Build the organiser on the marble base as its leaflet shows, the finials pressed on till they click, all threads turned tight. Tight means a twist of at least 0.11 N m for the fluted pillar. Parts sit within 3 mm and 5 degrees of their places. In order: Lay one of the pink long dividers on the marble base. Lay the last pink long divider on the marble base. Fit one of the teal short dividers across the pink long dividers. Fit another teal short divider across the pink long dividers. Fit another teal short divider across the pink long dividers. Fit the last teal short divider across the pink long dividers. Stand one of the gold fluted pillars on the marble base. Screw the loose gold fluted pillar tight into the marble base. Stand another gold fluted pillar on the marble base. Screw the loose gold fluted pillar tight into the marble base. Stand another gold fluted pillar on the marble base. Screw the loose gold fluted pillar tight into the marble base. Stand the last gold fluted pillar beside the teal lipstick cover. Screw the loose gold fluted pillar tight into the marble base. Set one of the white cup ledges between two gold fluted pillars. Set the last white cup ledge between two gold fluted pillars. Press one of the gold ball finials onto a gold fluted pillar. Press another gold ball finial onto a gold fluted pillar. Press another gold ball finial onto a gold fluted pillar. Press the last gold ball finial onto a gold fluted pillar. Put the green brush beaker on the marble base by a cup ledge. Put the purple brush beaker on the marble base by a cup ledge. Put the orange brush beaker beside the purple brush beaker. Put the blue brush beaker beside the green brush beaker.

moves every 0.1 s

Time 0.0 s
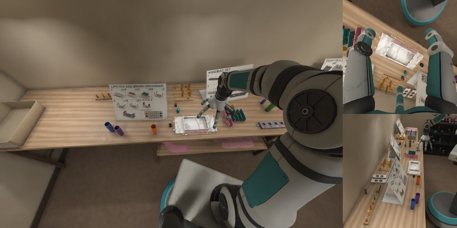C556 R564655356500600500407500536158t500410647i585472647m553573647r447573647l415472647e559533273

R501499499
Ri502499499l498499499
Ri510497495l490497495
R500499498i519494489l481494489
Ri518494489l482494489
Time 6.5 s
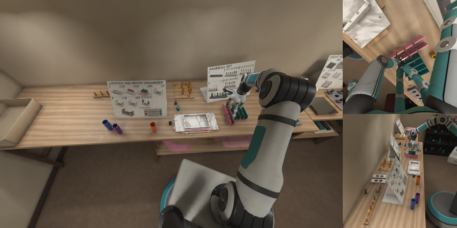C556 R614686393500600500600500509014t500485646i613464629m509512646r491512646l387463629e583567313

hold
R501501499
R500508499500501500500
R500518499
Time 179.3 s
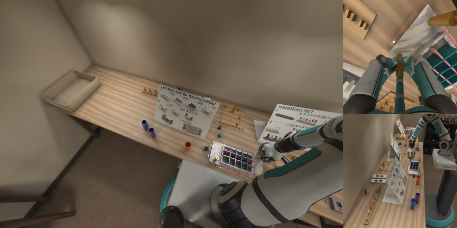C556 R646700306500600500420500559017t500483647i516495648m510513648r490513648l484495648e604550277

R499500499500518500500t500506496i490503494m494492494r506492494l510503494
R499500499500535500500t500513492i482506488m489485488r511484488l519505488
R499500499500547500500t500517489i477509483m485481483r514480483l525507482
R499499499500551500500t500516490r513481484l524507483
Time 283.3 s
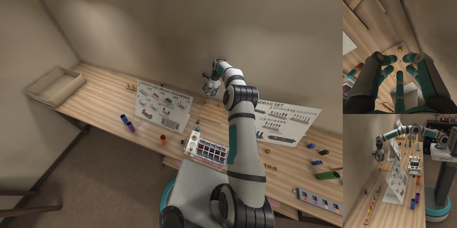C556 R578684425500600500597500476031t500476647i523492646m514519647r486519646l477493646e567590328

R500499498
hold
R501502498
R501513498
R500525499
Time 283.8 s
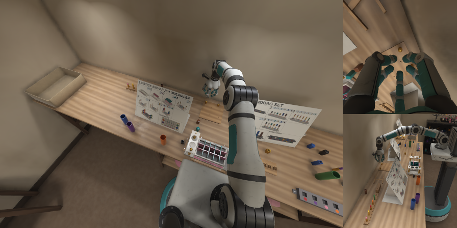C556 R578687425500600500597500476031t500476647i523492646m514519647r486519646l477493646e567591328

R500537499
R500542499
R501538499501500500500
R501531499
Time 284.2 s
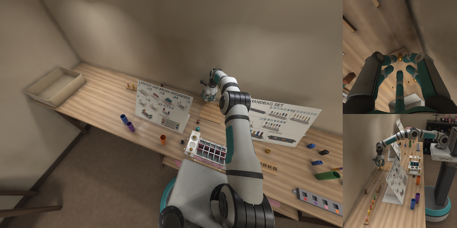C556 R578704425500600500597500476031t500476647i523492646m514519647r486519646l477493646e567602331

R500524498
R500518498
R500508499
hold
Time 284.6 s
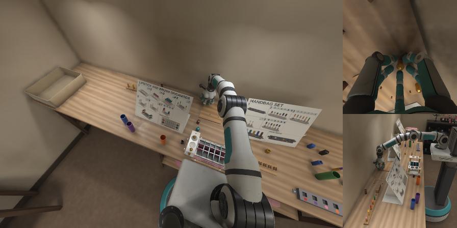C556 R578712425500600500597500476031t500476647i523492646m514519647r486519646l477493646e567608332

hold
hold
Rt500503500i499501500m499499500r501499500l502501500
Rt500506500i496501500m497496500r503496500l504501500
Rl504501500
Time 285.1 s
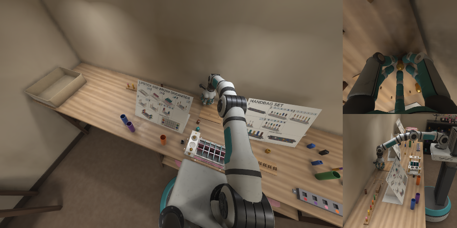C556 R578712425500600500597500476028t500479647i522493646m513518647r487518647l479493647e567608332

Rt500506500i496501500m497496500r503496500l505501500
Rt500506500i496502500m497496500r503496500l505502500
Rt500506500i496502500m497496500r503496500l505502500
Rt500506500i496502500m497496500r503496500l505502500
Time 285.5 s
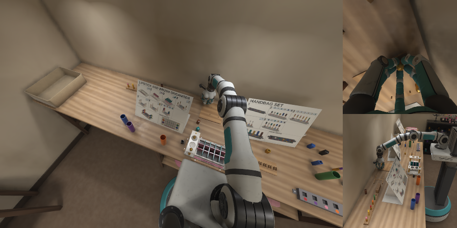C556 R578712425500600500597500476016t500485648i517495647m510514647r490514647l484495647e567608332

Rt500501499i495501500m500500499r500499500l505502500
Ri495501500r500500499l501500499
Rt500507497i496501498m495494497r504495497l505502497
Rt500510496i493503495m492489495r507490495l509503495
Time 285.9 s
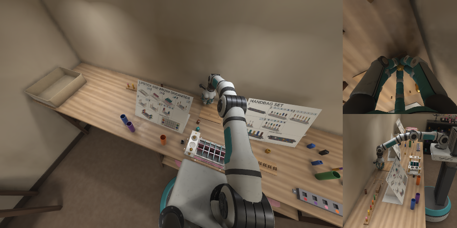C556 R578712425500600500597500476016t500486647i514495647m510514647r490514647l486495647e567608332

Rt500510496i492503494m492489494r507490494l510503494
R501496499r507490494
R501487499
R500476498l509503495
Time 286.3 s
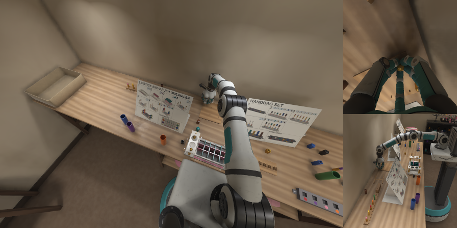C556 R578710425500600500597500476013t500487648i514495646m509513647r491513647l487496646e567606331

R500465494
R500458488
R500457478
R499461468
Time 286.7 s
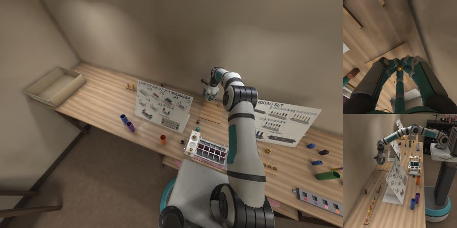C556 R578694420500600501597500476013t500487648i514495646m509513647r491513647l487496646e567588327

R498467459
R498474451
R497481444
R495487438
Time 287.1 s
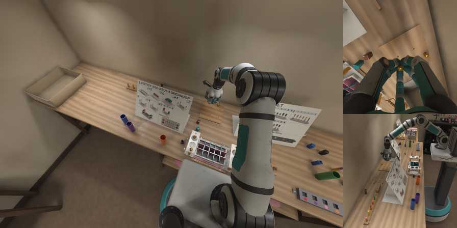C556 R576683400500600501597500476013t500487648i514495646m509513647r491513647l487496646e566564315

R492491435
R490492434i493504495r506491494
R487492435
R484492436
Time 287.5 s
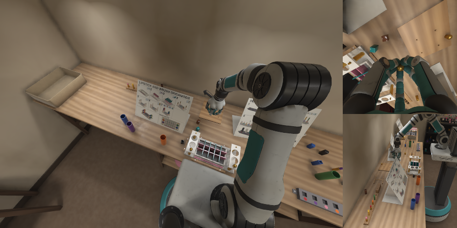C556 R572679373500600501597500476013t500488648i514496646m509513647r491513647l487496646e563547298

R478492438
R472492441
R466493449
R461495462
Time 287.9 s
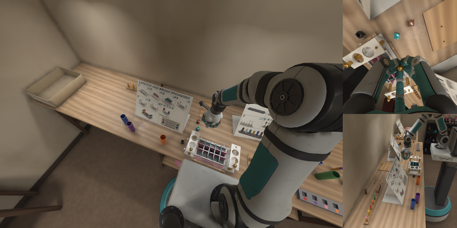C556 R560676348500600501597500476013t500488648i514496646m509513647r491513647l487496646e558536281

R460501477
R465508490
R475513498
R487516501i493504496l508504495
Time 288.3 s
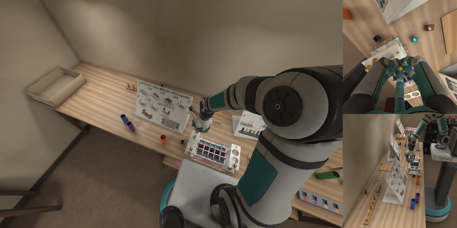C556 R546679342501600501597499476013t500488648i514496646m509513647r491513647l487496646e553536280

R496513500
R500506499
hold
hold
